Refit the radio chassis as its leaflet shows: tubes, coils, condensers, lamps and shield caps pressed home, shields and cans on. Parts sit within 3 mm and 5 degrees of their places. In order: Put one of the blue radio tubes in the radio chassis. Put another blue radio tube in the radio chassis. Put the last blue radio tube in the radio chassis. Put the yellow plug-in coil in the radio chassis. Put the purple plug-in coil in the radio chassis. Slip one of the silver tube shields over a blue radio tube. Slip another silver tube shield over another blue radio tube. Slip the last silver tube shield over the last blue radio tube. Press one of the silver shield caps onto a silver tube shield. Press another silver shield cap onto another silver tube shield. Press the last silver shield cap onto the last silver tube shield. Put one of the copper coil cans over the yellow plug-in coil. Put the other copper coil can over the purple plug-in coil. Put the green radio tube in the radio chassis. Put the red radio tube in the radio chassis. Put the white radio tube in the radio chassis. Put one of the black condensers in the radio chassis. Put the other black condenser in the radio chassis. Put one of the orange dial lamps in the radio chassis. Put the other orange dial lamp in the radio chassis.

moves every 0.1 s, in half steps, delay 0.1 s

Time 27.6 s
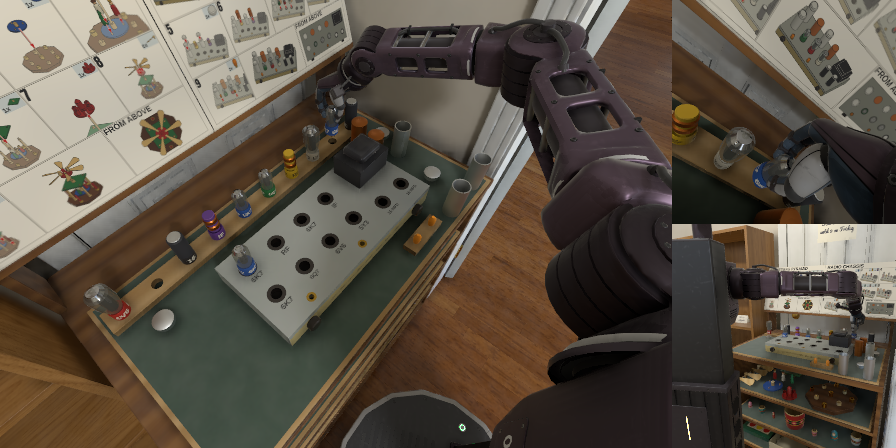C556 R498620406500600500430500572020t513522604i520553605m506555605r492535547l482535543e570562348

R496442404498472499500t504531487
R486454397496470498500
R480468395496468498500
R475480392496468498500
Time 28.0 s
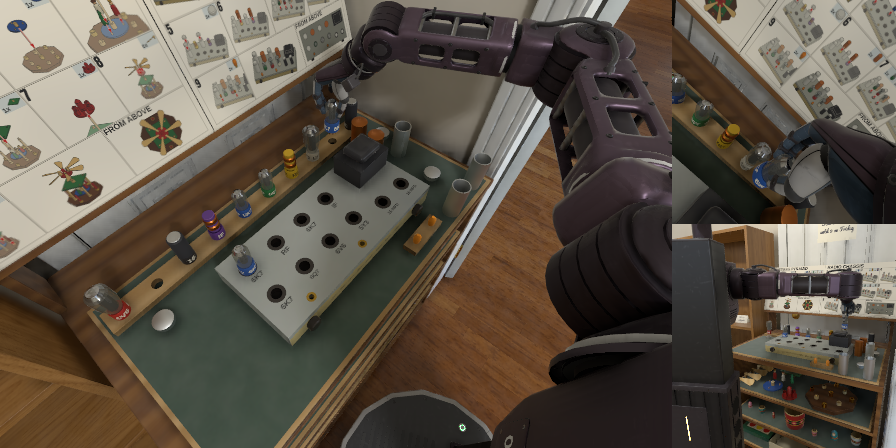C556 R497608389500600501418499557020t513522604i521553605m506555605r491536547l482535543e578562346

R471492391496468498500
R468508389498468499500
R467524393498470499500
R466542397496472498500
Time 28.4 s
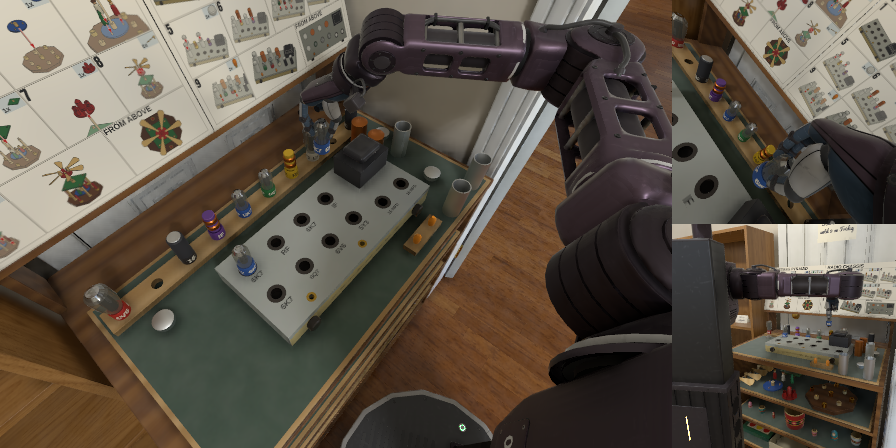C556 R492607368500600501408499538020t513522604i521553605m506555605r491536547l482535543e578562346

R467554407496474498500
R471560420498478499500
R477558435498484499500
R481550451498488499500
